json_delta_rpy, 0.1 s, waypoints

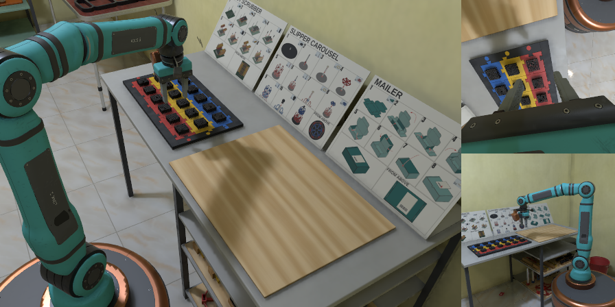R 554 182 175, 0 0 -100, -98 19 0, 58. Camera -84 -807 893, 52 58 -63, 76 -66 2

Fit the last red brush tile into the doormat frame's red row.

{"done": true}
